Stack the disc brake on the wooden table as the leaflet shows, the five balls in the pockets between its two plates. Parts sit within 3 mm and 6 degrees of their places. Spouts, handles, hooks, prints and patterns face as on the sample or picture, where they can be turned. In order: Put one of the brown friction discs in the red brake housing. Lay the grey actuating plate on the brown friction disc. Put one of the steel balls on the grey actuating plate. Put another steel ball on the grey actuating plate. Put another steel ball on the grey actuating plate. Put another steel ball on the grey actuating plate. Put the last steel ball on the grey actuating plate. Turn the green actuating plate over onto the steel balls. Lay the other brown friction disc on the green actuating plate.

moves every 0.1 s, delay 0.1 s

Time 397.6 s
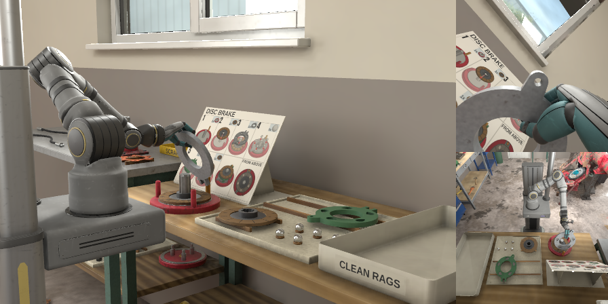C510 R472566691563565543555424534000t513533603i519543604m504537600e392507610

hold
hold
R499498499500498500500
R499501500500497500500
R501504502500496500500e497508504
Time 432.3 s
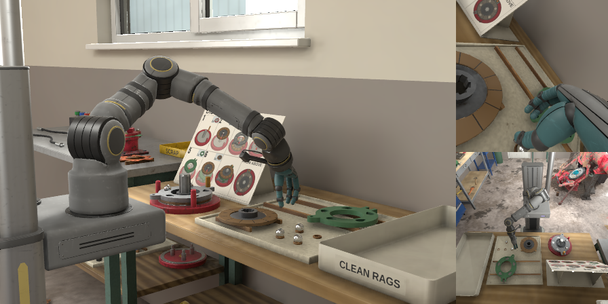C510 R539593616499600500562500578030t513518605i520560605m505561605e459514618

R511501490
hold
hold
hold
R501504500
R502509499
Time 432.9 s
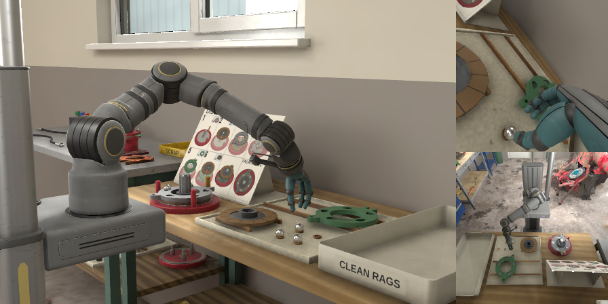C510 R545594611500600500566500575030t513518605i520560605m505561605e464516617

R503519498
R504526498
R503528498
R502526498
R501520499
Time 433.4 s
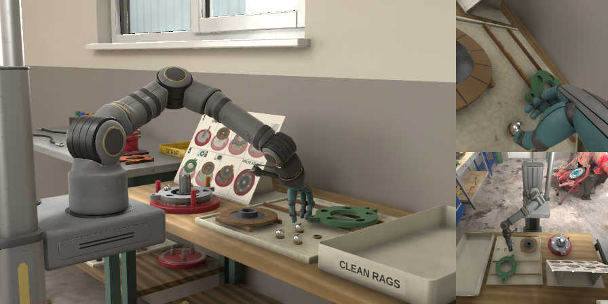C510 R546602610500600500566500575030t513518605i520560605m505561605e467520616

R501515499
hold
hold
hold
R500500500
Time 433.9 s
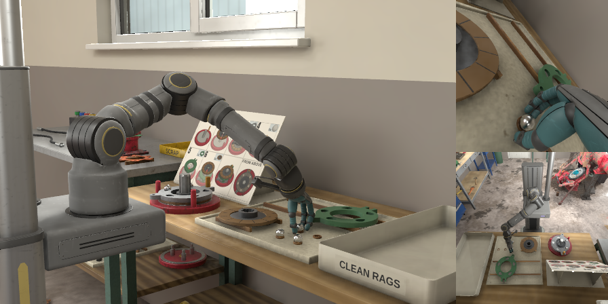C510 R546608610500600500566500575030t513518605i520560605m505561605e469523616

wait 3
Rt500506500i500495500m500495500
hold
Ri500495500m500495500
Rt500502500i500499500m500499500
Rt500502500i500499500m500499500
Ri500499500
Rt500503500i500498500m500499500
Rt500503499m500499500
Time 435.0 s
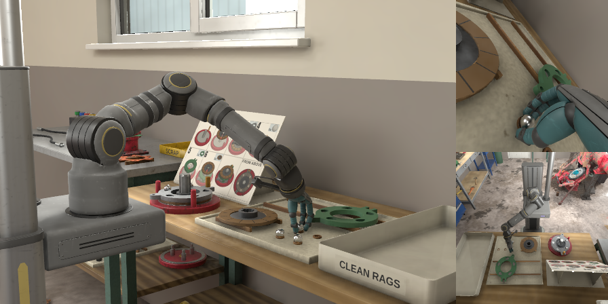C510 R546608610500600500566500575020t513523605i520555605m505555605e469523616

Rt500503499i500498500m500498500
Ri500499500
Rt500503500m500499500
hold
hold
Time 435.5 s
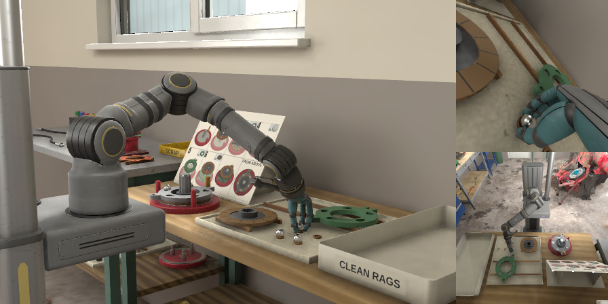C510 R546608610500600500566500575017t513524605i520554606m505553605e469523616

hold
R500494501t500502499
R498487503m500501500e494495503
R495474507e487487505
R491463511500499500500e480480505
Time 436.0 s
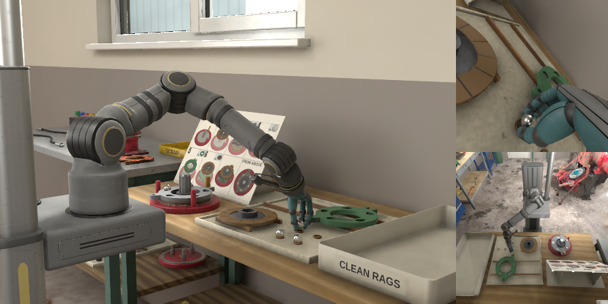C510 R546606610500600500566500575016t513525604i520554606m505554605e468522616

R485457519500497500500i500499500e473474506
R479458526500496500500i500498500m500499500e468474506
R471466535500494500500e463476508
R466475542500492501500e461480508
R462485548500490501500t500502500e461484507
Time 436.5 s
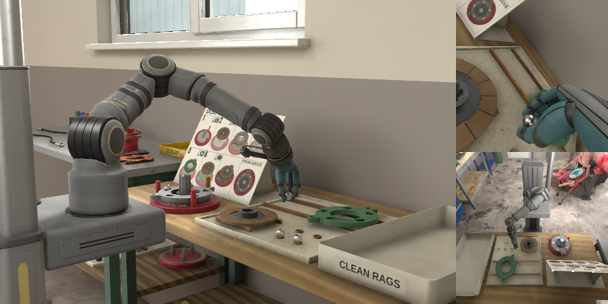C510 R537589621501600500562500578015t513526604i520553606m505554606e456512619

R460491550500489501500m500499499e462488506
R459495552500489500500e463491506
R458496552500489500500e464493505
R458497552500489500500m500499500e467494503
R458497552500489500500e469496502
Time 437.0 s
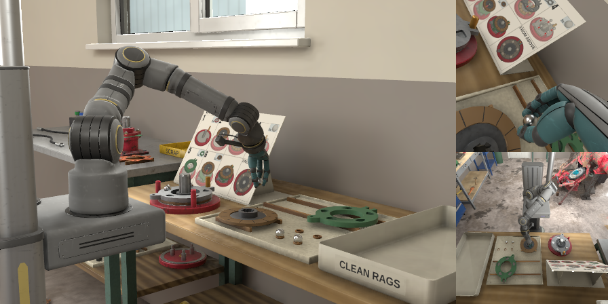C510 R519586643500600500549500587014t513526604i520552606m505554605e440507622

R459497552500489501500e471498501
R459496552500489501500e474500501
R459496552500488500500e476501501
R459496552500488500500e478502501
R459496552501489500500e480504502
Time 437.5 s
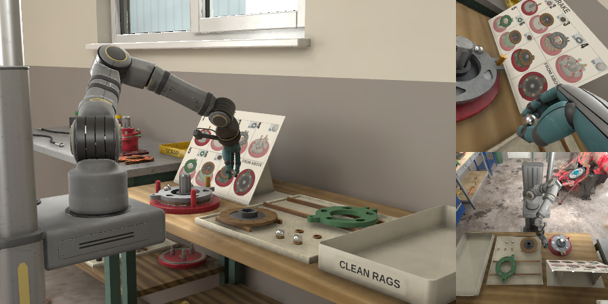C510 R501584666500600499533501594014t513526604i520552606m505554605e427506623

R459498551501489501500e482507503
R463505546501490500500
R469514539500492500500
R480525525500495500500t499500500
R490532512
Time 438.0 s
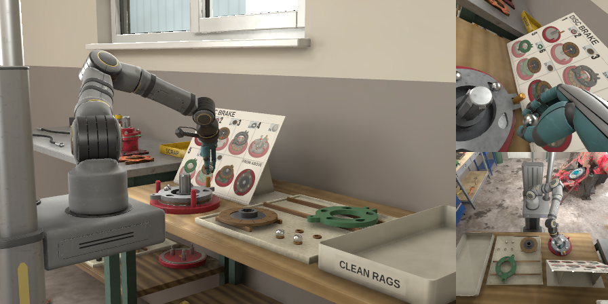C510 R485587687500600499519501598014t513526604i520552606m505554605e420509625

R498531503
R500526500t500501500
R501519499
R501513499
R501507499
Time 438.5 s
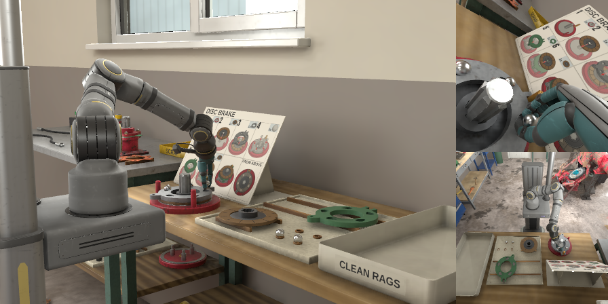C510 R483598689500600499518501598014t512526605i520552606m505554605e421515628

hold
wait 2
R501500499
Rt500500499
Rt500499500i500501500m500501500
Rt500498500i500502500m500502500
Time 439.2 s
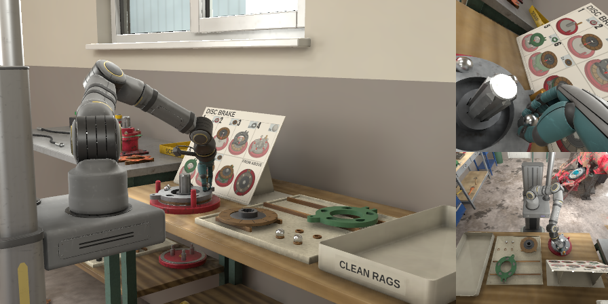C510 R483600689500600500518500598014t512526605i520552606m505554605e421516629

Rt500497500i500503500m500503500
Rt500496500i500504500m500504500
Rt500493500i500509500m500506500
Ri500509500
Rt500497500m500502500
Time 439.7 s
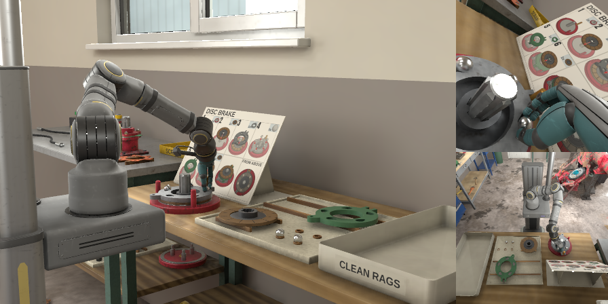C510 R483600688500600500518500598023t512522604i520556605m505558605e421516629

Ri500504500m500499500
Rm500499500
hold
Ri499499500
hold
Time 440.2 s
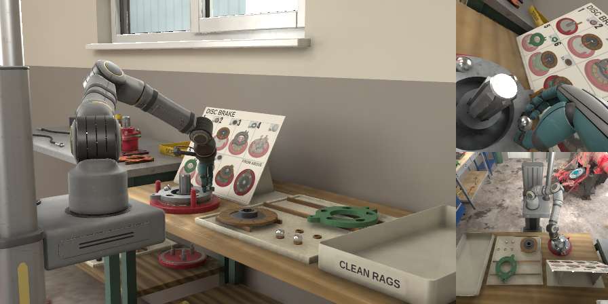C510 R483600689500600500518500598031t512518604i520563605m505560605e421516629

Ri500498500
Ri500498500
Ri500498500
Ri500498500
hold
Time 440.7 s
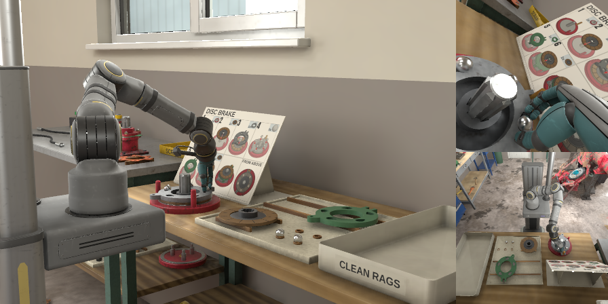C510 R483600689500600500518500598029t512518604i520561605m505560605e421516629

Ri500498500
hold
hold
hold
Ri501500500
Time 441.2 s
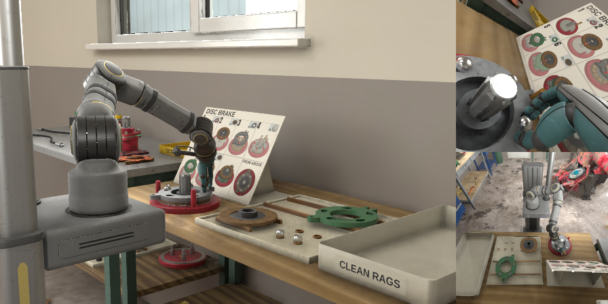C510 R483600689500600500518500598028t512518604i520559605m505560605e421516629

hold
Ri501501500
R500496500
R500491499
R501479498i500501500e496492495
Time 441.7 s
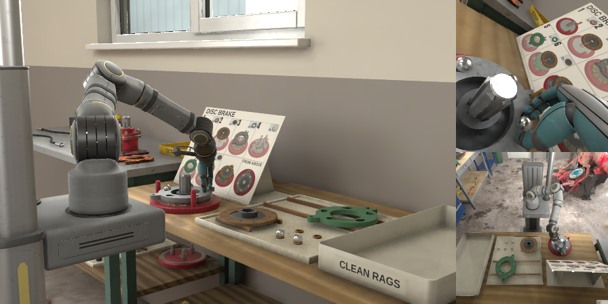C510 R483600689500600499518500598029t512518604i521559605m505560605e421516628

R502466497i499501500e494487492
R508461487500502500500m500501500
R517465472500506500500
R525478456500509500500
R531491447500511501500
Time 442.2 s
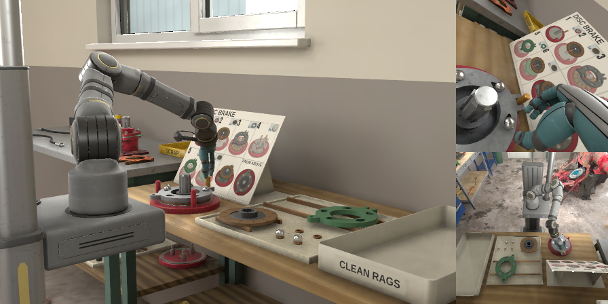C510 R485587685500600500520500598029t512518604i520560605m505560605e419509625

R533500444500511501500e510489493
R534505443500512500500e513494496
R534506442499512500500e514496498
R534506442499512500500e518496498
R534506442500512500500e521498499
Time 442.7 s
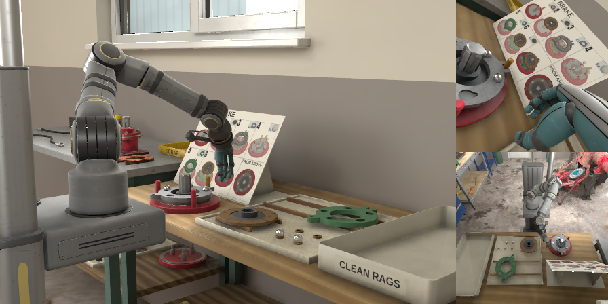C510 R499586661500600500537500593030t512518604i520560605m505561605e424504621

R533506443500512500500e524500499
R533506442500512500500e526502500
R533506442499512500500
R533506442499512500500
R534506443500512500500
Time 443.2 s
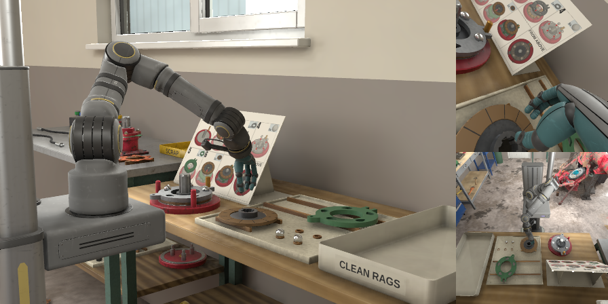C510 R514589636500600500553500585030t512518604i520560605m505561605e435504621

R534506443500512500500e536509497
R534506443500512500500e538511495
R533507442499512500500e538513493
R533506442500512500500e540512489
R532506445500511500500e538513488
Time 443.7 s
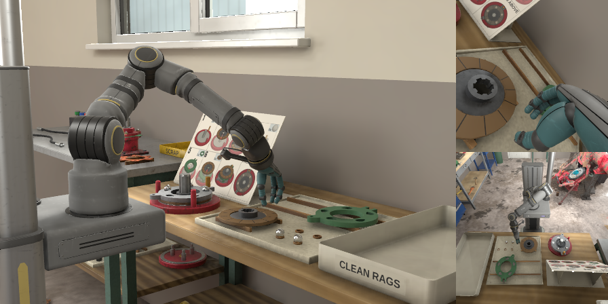C510 R528591611499600500567500574030t512518604i520560605m505561605e451507619

R529505449500510500500
R524505458499509499500
R517503469500507499500
R511502482
R505501491500502500500
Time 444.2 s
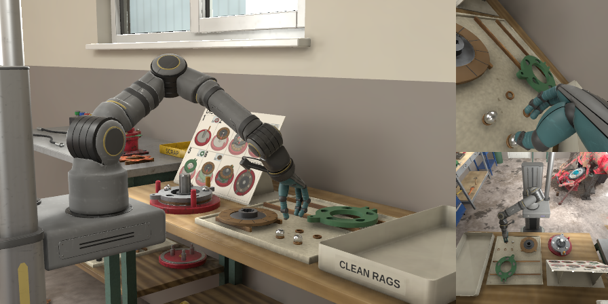C510 R540594590500600500577500563030t512518604i520560605m505561605e465512613

R502500497
hold
hold
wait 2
R501504499
R501509499
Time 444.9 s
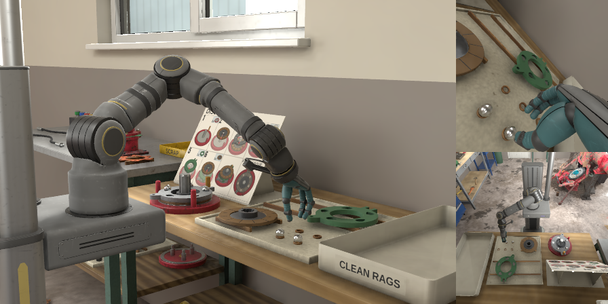C510 R541594588500600500579500562030t512518604i520560605m505561605e467513612

R503518498
R503525497
R503528497e512518500
R502526498
R501520499
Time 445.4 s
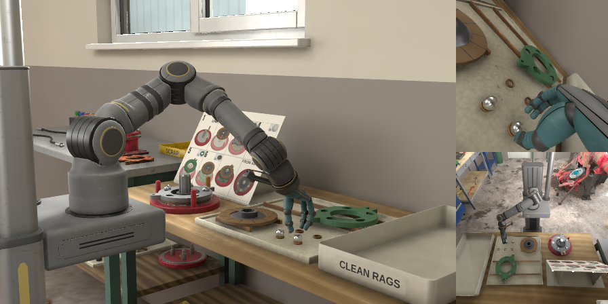C510 R542602587500600500579500562030t512518604i520560605m505561605e470517611

R501514499
R501508500
hold
hold
hold
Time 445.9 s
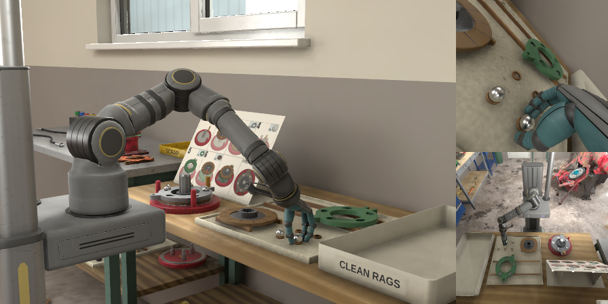C510 R543608587500600500579500562030t512518604i520560605m505561605e473521611

Rt500503500i500497500m500497500
Rt500505500i500495500m500495500
Rm500495500
Rt500505500i500495500m500495500
Rt500502500i500499500m500499500
hold
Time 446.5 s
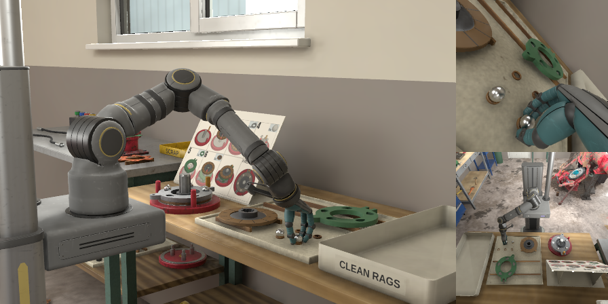C510 R543608587500600500579500562019t512523605i520555605m505555605e473521611

Rt500502500i500499500m500499500
hold
hold
Rt500503499i500498499m500498499
hold
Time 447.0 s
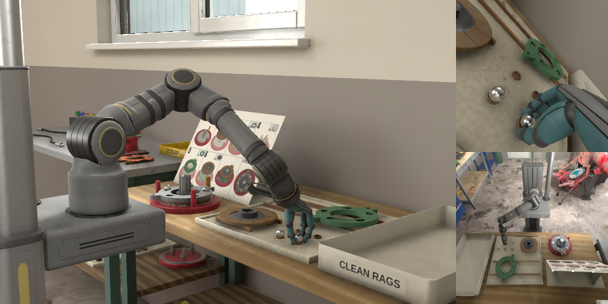C510 R543608587500600500579500562017t512524605i520554605m505554605e473521611

Ri500498500
Rm500499500
hold
hold
R499494501
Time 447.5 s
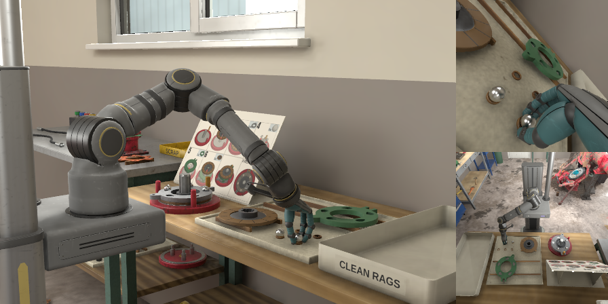C510 R543608587500600500579500562016t512525604i520553606m505553605e473521611

R497486502
R494474506500499500500
R490464510500498500500t501502500e479478506
R483458517500496500500e470473508
R476459524500494500500e464472509
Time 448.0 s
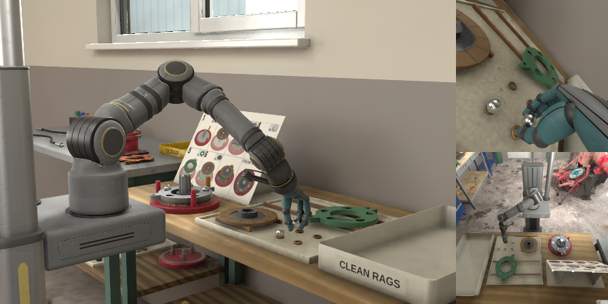C510 R540599589500600500578500563015t513526604i520553606m505553605e468516612

R468466532500491500500e459473509
R462476538500489500500t500501500e456476509
R458485543500486500500e455480508
R456492545500485501500e456484506
R454496546500484501500e456486503
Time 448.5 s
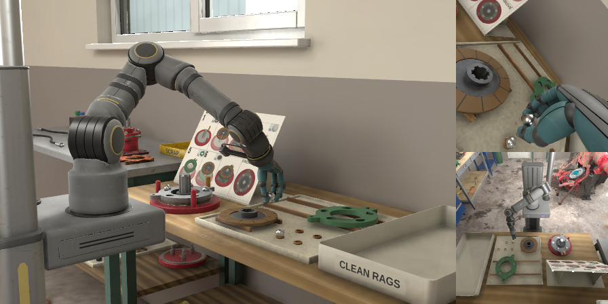C510 R525586605501600500567500574014t513526604i520552606m505553605e451504616

R454498547500484501500e456488501
R454497547501484500500e457489498
R454497547500484500500e458491496
R454497547500484501500e459493494
R453498547500484501500e461495493
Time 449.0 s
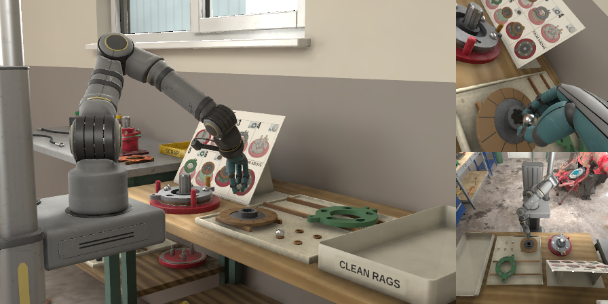C510 R505585626501600500547500588014t513526604i520552606m505553605e431499617

R453498547501484501500e464496492
R454497547501484500500e467497491
R454497547500483500500e470499491
R454497547500483500500e473500491
R454497547500484501500e476501492
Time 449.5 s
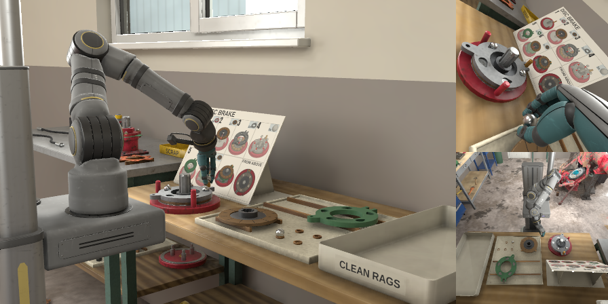C510 R484584646501600500524500597014t513526604i520552606m505553605e415497613

R454497546501484501500e479502493
R454497547501484501500e481504495
R455498546501484500500e484506498
R460506541500486500500e488509504
R466515534500488500500e493512509
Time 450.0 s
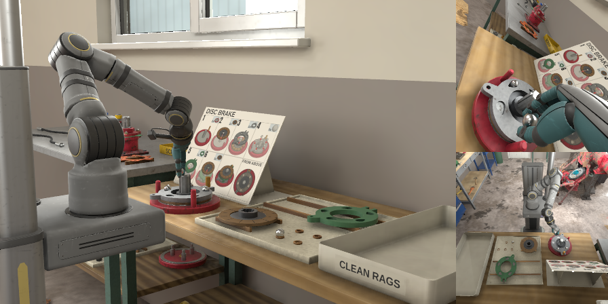C510 R464583667501600500500500600014t513526604i520552606m505553605e405499611

R479526522e498515514
R490532511501496501500e501517517
R498531503
R501525500
R501518499
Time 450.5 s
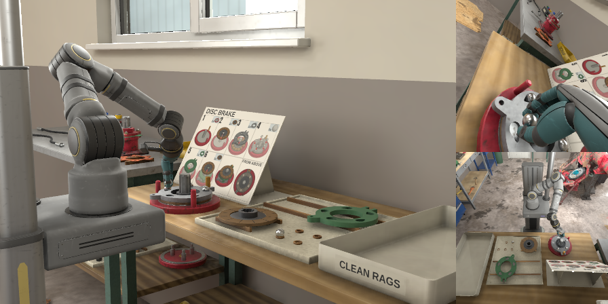C510 R456595675500600500491500600014t513526604i520552606m505553605e404505616

R501513499
R501508499
hold
hold
hold
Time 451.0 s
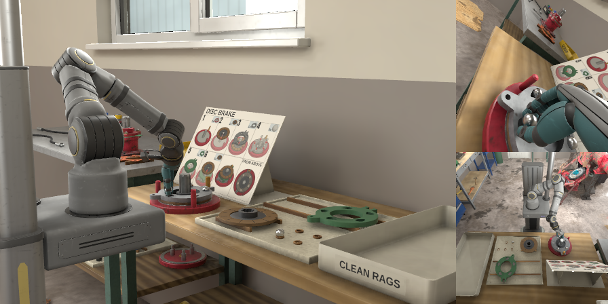C510 R456600674500600500491500600014t513526604i520552606m505553605e405508619

hold
Rt501500500
Rt500499500i500501500m500501500
Rt500498500i500502500m500502500
Rt500497500i500503500m500503500
Rt500496500i500504500m500504500
Rt500494500i500507500m500505500
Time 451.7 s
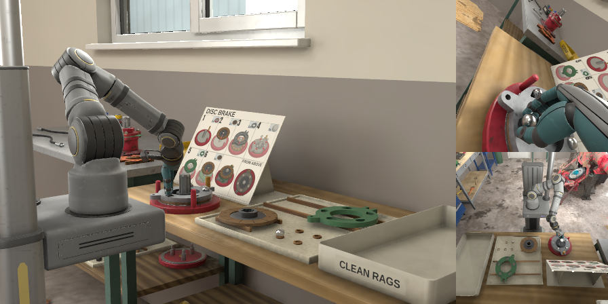C510 R456600674500600500491500600018t513524604i520554606m505555605e405508619

Rt500494500m500504500
Rt500496500i500503500
Rt500499500
hold
hold
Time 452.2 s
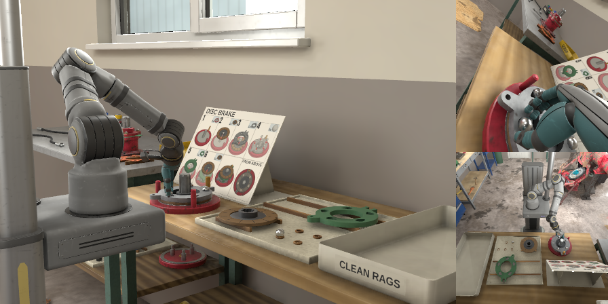C510 R456600674500600500491500600029t513518604i520560606m506560605e405508619

hold
hold
hold
hold
hold
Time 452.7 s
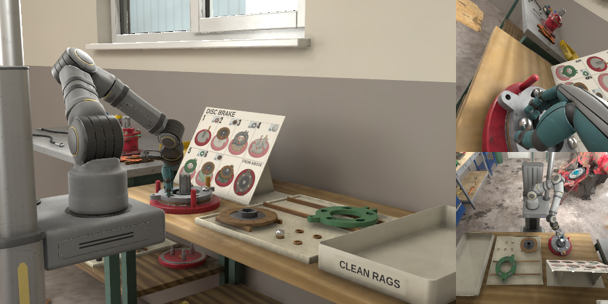C510 R456600674500600500491500600029t513519605i520560606m506560605e405508619

hold
hold
hold
hold
hold
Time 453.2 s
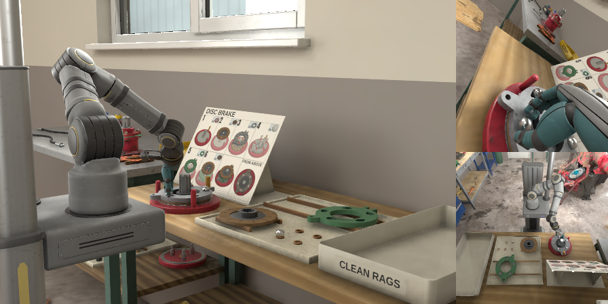C510 R456600674500600500491500600029t513519605i520560606m506560605e405508619

hold
R501493499
R501486497501501500500
R506480490504503500500
R513480482509507500500e500485487
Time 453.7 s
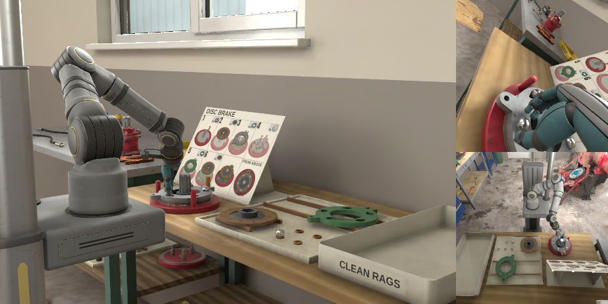C510 R456598674500600501492499600029t513519605i520560606m506560605e405507618

R520485479512511500500e501489490
R523491482513515500500
R523497490510519499500
R520500499506522498500
R518502505504523498500
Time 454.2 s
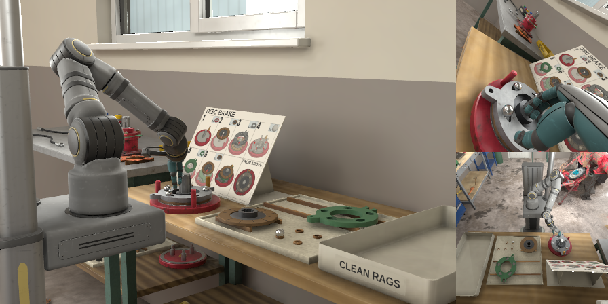C510 R463592668502599516509484598029t513519605i520560606m506560605e405502614

R516502508503523499500e488508501
R517502508503523499500
R516502509503524499500
R516502508503524498500
R516501509503523498500
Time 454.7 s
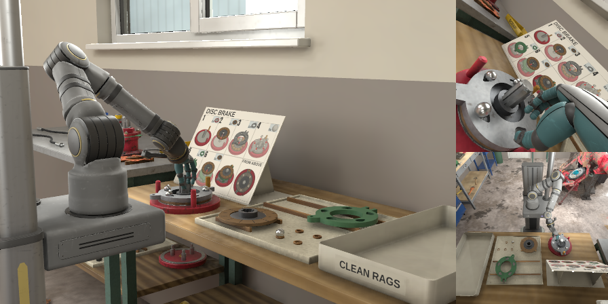C510 R471593671510598519542479588029t513519605i520560606m506560605e401505614

R516502508503522498500
R514504508503520499500
R511512505502515499500
R506518502
R502518500
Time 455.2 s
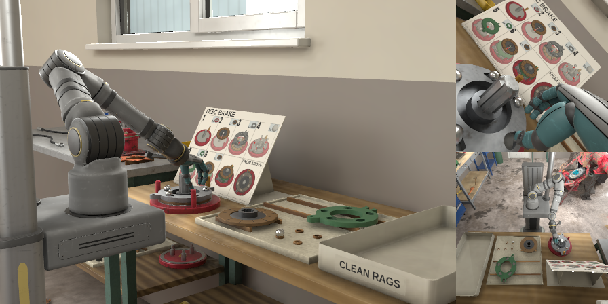C510 R477595675518597518567475570029t513519605i520560606m506560605e398510617

R499513499500501500500e492517506
R498507498e492511502
R497502498e494505499
Re498502499
hold
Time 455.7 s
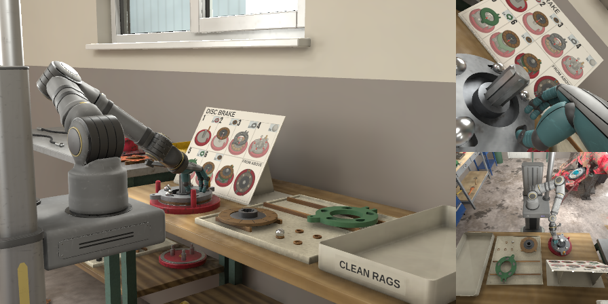C510 R477600675519597518569474568026t512521604i520560606m506560605e395516619

hold
R500500499t501496501
R499500498t501495501
R498500498
R497500498t501494501
R497500498t501494501
R497500498t501493501
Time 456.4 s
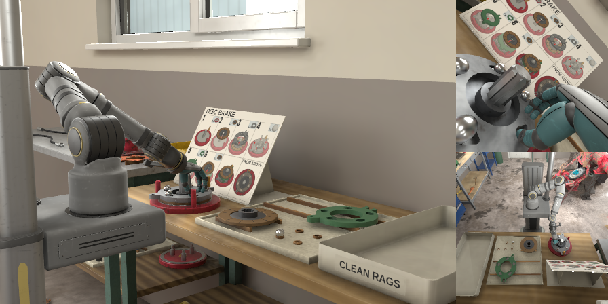C510 R476600674519597518569474568026t512522604i520560606m506560605e394516618

hold
Rt501492501
hold
Rt502491501
Rt502490500
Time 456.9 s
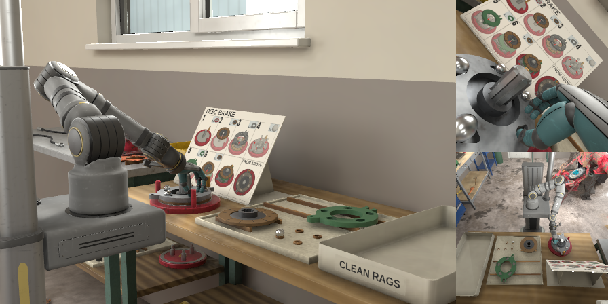C510 R476600674519597518569474568025t512522604i520560606m506560605e393516618

Rt502489500
hold
Rt502488501
R499500498
Rt502488502
